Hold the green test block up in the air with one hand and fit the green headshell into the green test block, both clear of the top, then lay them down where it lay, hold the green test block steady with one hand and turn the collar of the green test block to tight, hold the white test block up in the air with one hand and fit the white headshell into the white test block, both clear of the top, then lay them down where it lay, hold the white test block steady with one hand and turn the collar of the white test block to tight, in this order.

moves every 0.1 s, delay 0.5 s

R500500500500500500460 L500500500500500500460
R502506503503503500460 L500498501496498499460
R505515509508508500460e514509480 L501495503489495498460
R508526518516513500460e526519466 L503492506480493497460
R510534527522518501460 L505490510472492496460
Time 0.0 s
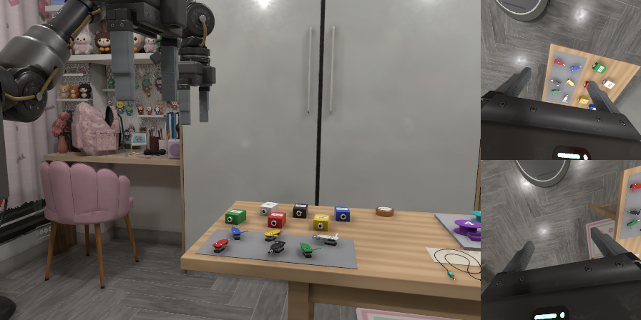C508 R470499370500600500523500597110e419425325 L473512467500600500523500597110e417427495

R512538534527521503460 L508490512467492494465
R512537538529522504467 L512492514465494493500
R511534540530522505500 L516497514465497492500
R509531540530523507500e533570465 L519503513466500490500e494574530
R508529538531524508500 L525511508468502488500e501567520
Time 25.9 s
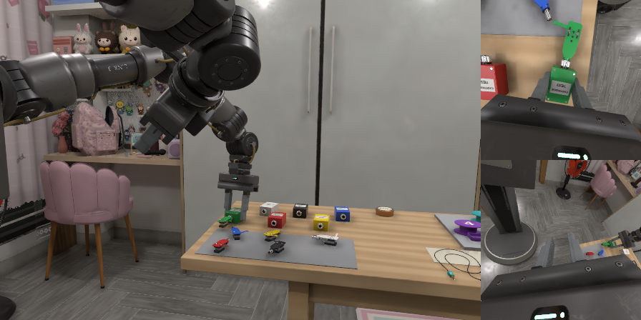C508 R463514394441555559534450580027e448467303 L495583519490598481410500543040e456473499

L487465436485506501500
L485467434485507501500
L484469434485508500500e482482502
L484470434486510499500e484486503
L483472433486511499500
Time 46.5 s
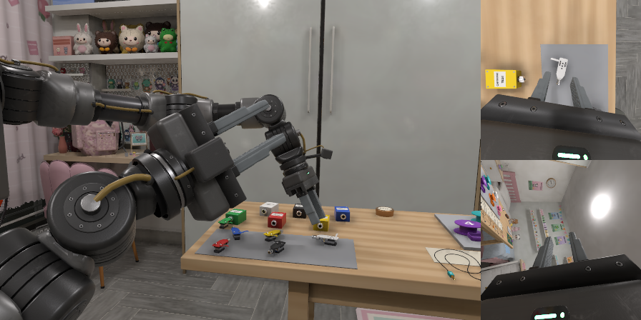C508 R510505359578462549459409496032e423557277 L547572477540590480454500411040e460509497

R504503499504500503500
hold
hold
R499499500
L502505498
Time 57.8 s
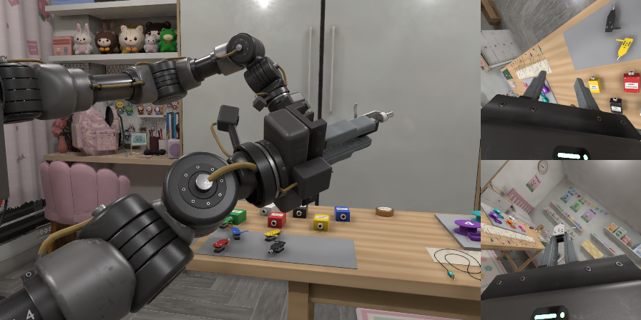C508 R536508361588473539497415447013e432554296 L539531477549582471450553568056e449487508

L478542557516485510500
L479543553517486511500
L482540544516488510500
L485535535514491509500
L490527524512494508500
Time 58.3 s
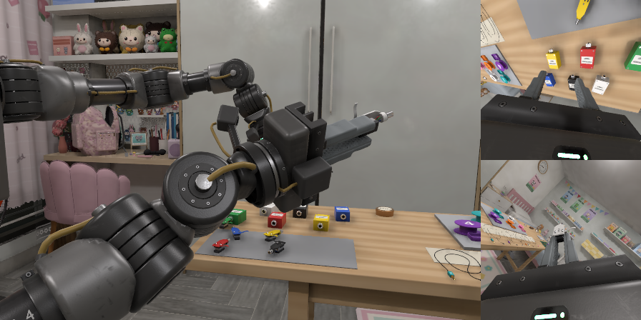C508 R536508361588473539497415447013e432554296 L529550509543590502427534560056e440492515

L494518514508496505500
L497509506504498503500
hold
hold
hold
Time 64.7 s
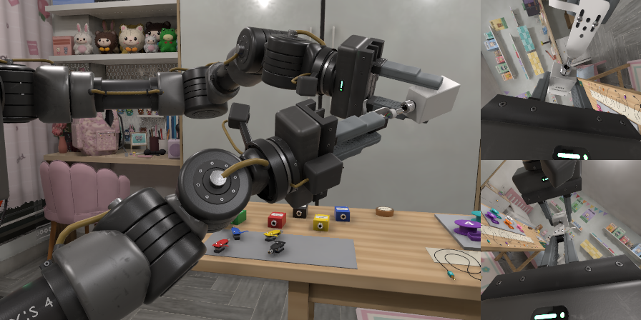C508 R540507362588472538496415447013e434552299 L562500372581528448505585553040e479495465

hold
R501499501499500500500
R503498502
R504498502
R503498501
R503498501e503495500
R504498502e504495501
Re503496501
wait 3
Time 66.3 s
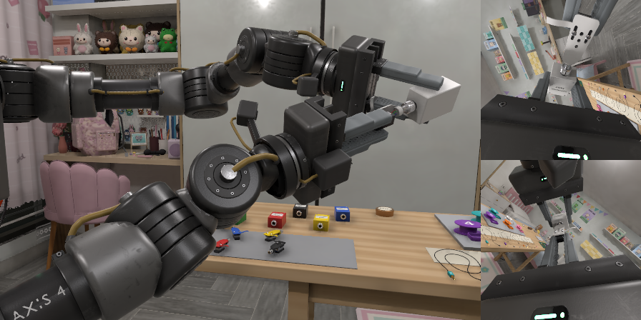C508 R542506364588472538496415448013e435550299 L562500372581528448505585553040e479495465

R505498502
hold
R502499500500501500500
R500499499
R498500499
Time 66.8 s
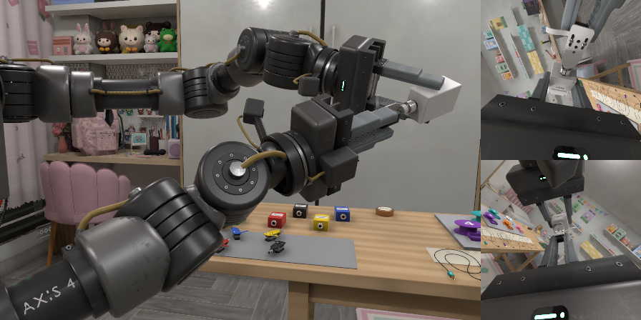C508 R544505365588472538496415448013e437548301 L562500373581528449504585553040e479495465

R497500499
R497500499
R498500499
hold
hold
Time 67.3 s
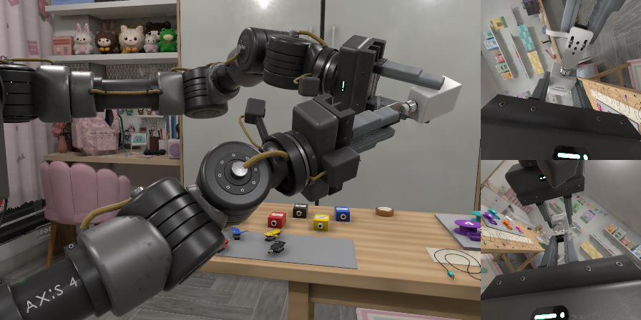C508 R544505365588472538495415448013e437548301 L562500373581528449505585553040e479495465

R500500500500500500519
R499500500
R492502497
R484504493499500500500
R476507490497499499500
R471508491492498496500e487512472 L499500501
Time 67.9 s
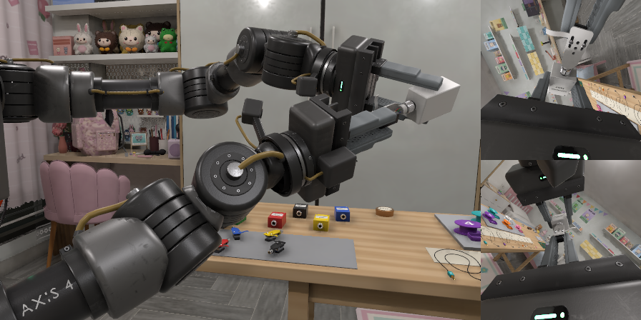C508 R544505364588472538495415448013e436549301 L561500372581528448505585553040e479495465

R473507499478496489500e493499463 L499503514505501500500
R478504507465494483495e502482458 L498508529511502500500
R484502514459493479500e509469460 L496513548517503501500
R488502517457492477500e513461465 L494518561520504502500
R491500517458491476500e516456472 L492521567520503504500
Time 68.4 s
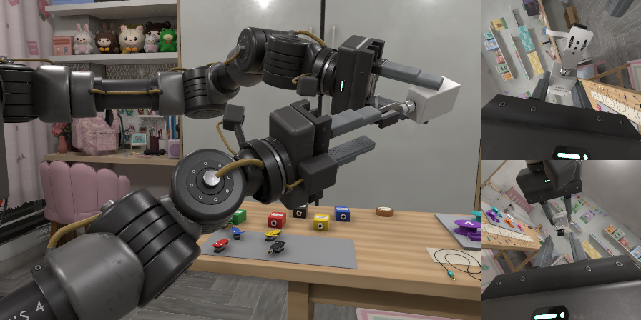C508 R536508362588473539495413451032e433552297 L562500372581528448505585553040e479495465

R493498517459491474500e517453479 L490523569519502506500
R493497518460490473500e517449484 L488524570518501508500
R494496518461489472500 L487524569516500509500
R493494519462487471500 L485526570515498510500
R492493520463486470500 L484527570513497510500
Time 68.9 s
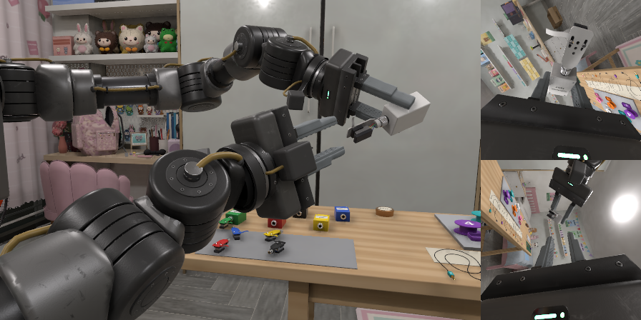C508 R527510366574479564467406508027e434544278 L560506393578541453506570571040e474492476

R491492520466485470500 L482527568511496511500
R489491519467484469500 L481528568510495512500e480498522
R486492518468483468500 L480529566508494512500e481499520
R484492518468481467500 L479530566507492512500e482499518
R482493518469480467500 L478531565506490513500e483503516
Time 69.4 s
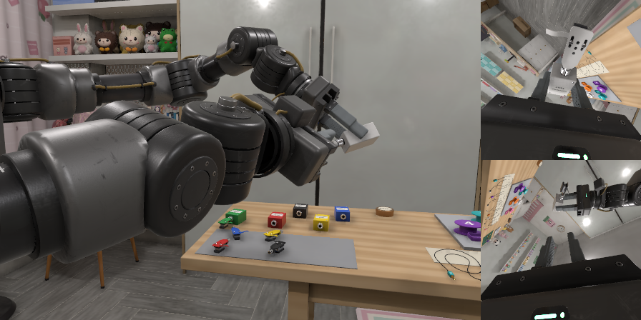C508 R524508376554499584425456548027e442519272 L554519428571563468498547588040e464488492

R481492517471479468500 L479531564505489513500e487504512
R479493515472477468500 L479533564504486512500
R479495513473477470500e493445527 L479533563503484511500
R480495511475478472500 L479533562503482510500
R483496509478479476500 L480534562504481510500
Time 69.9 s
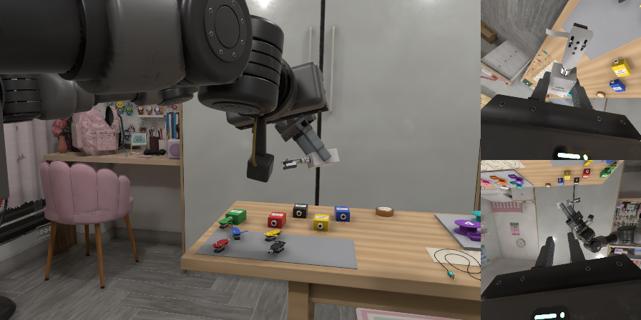C508 R518504386534526590408530526027e447491277 L544534463558580485481531593040e454489504

R487498507483483482500 L481534562505479508500
R491499504489488488500 L482533563505477507500
R495499501494494493500 L482532563507476505500
L482530562509475504500
L484529558510476502500e505507497
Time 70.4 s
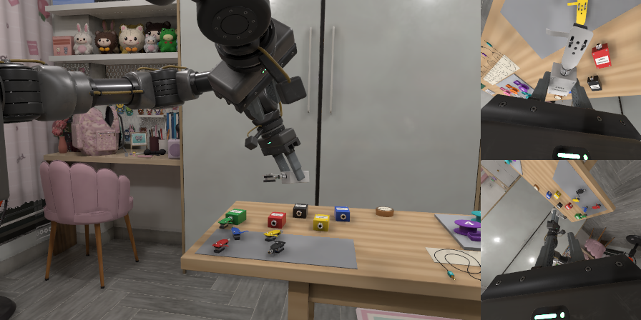C508 R508501393521553582438572469027e445464290 L534551495542591504451519585040e448492509

L486530552509479500500
L492529534507487499500
L496528516504494500500
L500522504
L500515500
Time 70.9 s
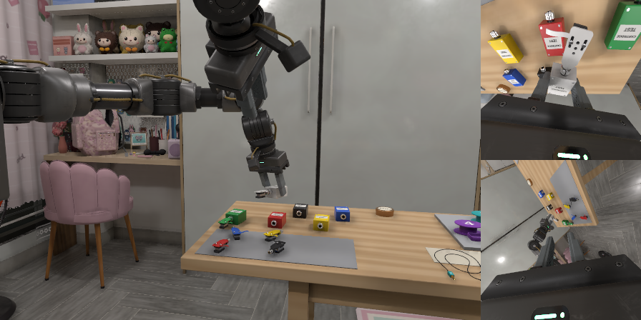C508 R504501394519562576456575450027e443455296 L525568527526592528420504560040e447497510

L500509499500500499500
L500506499
L500503499
R500500500 L500501499500500500513
hold
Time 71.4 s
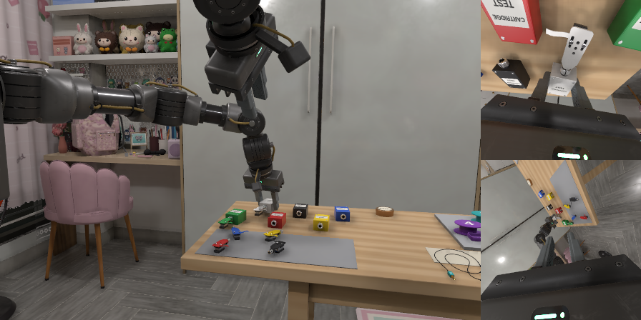C508 R505501394519562576456575450027e443455296 L522582540520590539411499546040e450502508

hold
hold
hold
hold
hold
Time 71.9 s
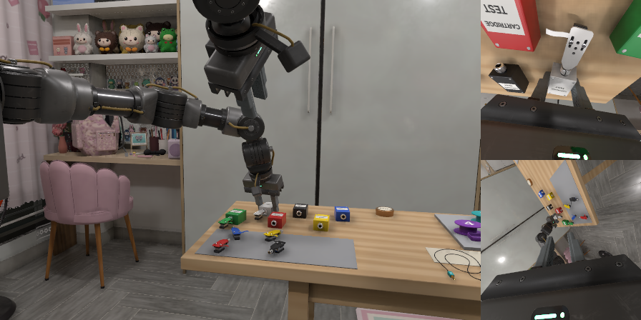C508 R504501394519562576456575450027e443455296 L522584540520590539411500546042e450504508

L500500500500500500460
L500500500500500500460
L500499500500500500460
hold
L500499500500500500460
hold
L500498499
L500491499
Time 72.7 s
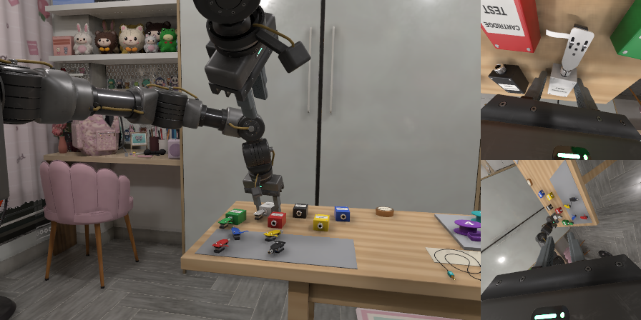C508 R505501394519562576456575450027e443455297 L522585540520590539411500546052e450504507

L499482499
L497473496499500501500
L493467491498501502500
L488463478495504504500
L482461467493506506500
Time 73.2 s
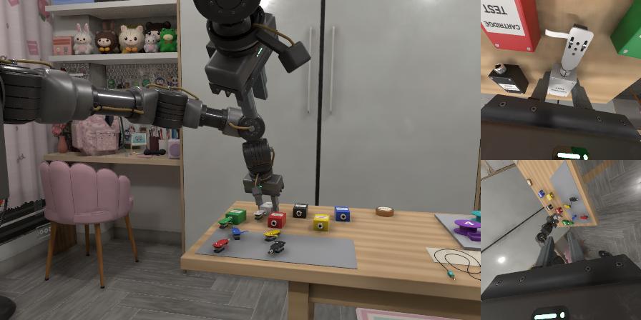C508 R505501394519562576456575450027e443455297 L522585540520590539411500546040e450504507

Re500500500 L483463462492508506500e492475506
L486467462492509505500e493467503
L490467457492510503500e492462502
L494463448491512501500e493463500
L501461440491514498500e495469498
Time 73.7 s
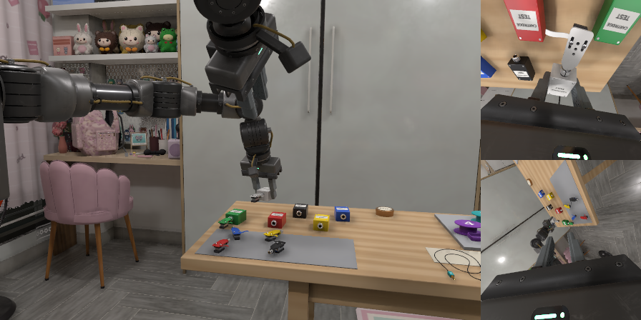C508 R505501394519562576456575450027e443455297 L518569534518592534413499549040e447498510

L507463435490515496500e500475495
L512467432489516495500e503480493
L515471431489516495500e508484490
L516474431489516494500e508486490
L516474428488516494500
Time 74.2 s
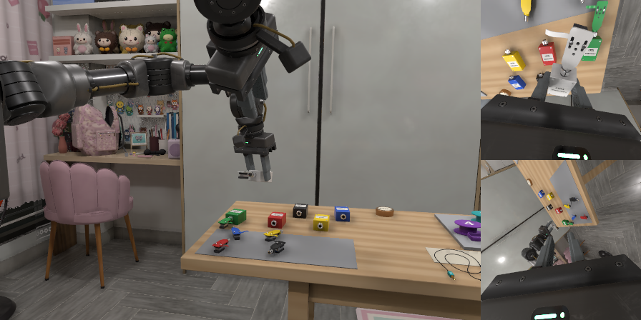C508 R505501394519562576456575450027e443455297 L513552511519597518423503564040e443483512

L514475428488517494500
L511476428488517494500
L508476427487518494500
L505476426487518495500
L502477427487518495500
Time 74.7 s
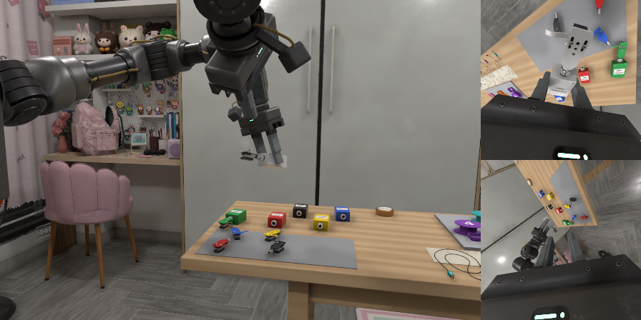C508 R505501394519562576456575450027e443455297 L520536478530595494444522580040e445473509

L499476426488519495500e515495483
L494476427488520496500e514495483
L490476427488521496500e515496482
L487478433488520496500e514498483
L485479440489518497500
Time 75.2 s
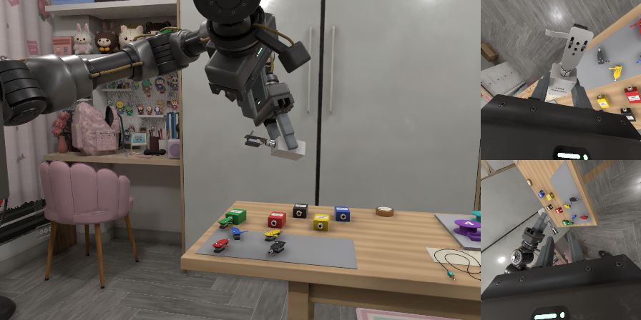C508 R505501394519562576456575450027e443455297 L524524441532588465472544585040e451470502

L485483452491516498500
L488487465493512499500
L492492478496508499500
L496497490
hold
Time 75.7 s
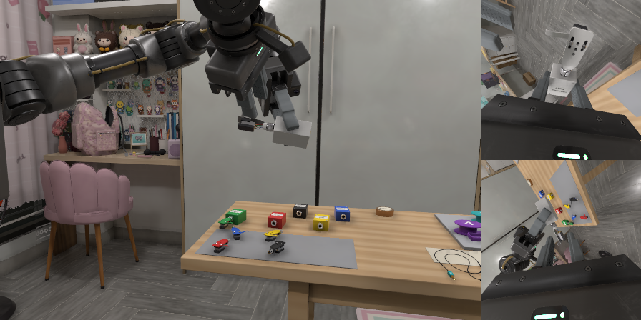C508 R505501394519562576456575450027e443455297 L520513407522577440504561579040e459467493

hold
hold
hold
hold
hold
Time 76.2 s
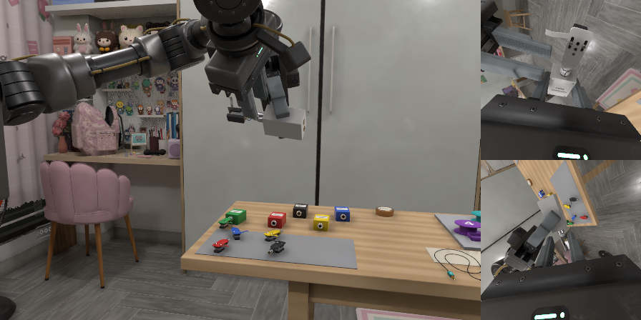C508 R505501394519562576456575450027e443455297 L515509394514572432516567573040e463468488

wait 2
R501505506498499501500
R502510512495499502500
R502512514495499502500
R502509512 L500499501
R501507507499500500500
R500505505499500500473
R501503503 L498498498500500500500
L499499500
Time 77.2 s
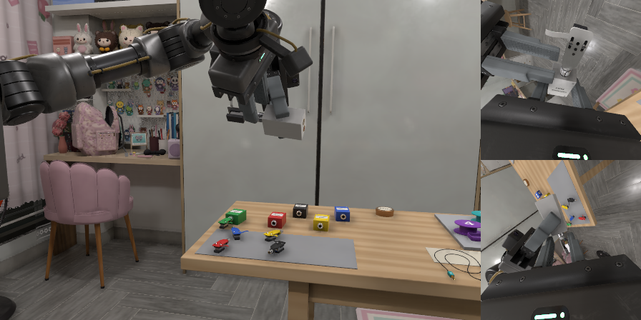C508 R505504397517565574455572447027e443455301 L515509394514572432516567573040e463468488

R500500500
hold
hold
R499500499501500500500
R500500500507501498500
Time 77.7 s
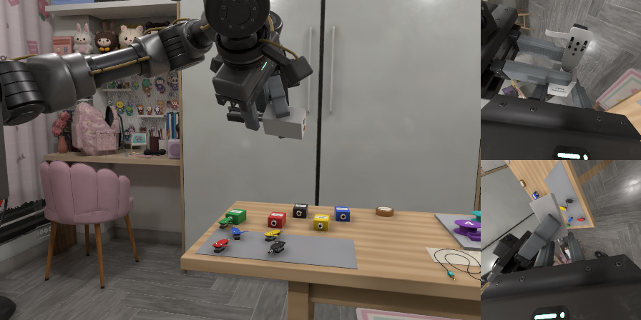C508 R506506400516567573455570445019e444456306 L515509394514571431516567573040e463468488

R500500501514502496500
R500499500522503493500
R500499499528504491500
R499498499532504490500e508559459
R499498500534504490500
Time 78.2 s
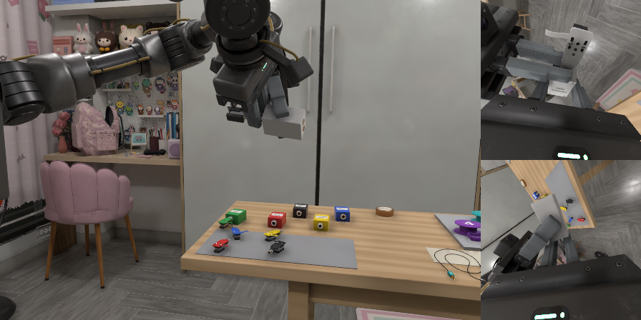C508 R506506401517566574455572446015e444457306 L515509394513571431516567573040e463468488

R499498501534504490500
R499498501533505490500
R499498500533505490500e497579508
R498498499533504489500
R498499499530504490500
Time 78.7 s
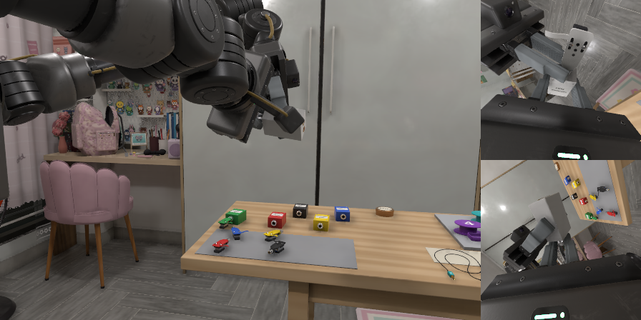C508 R506506401529524593467593486015e448476287 L515509394513572431516567573040e463468488

R499500499526504492500
R499500499521503494500
R499501499515502495500
R499501499508501498500
R499501499503500500512
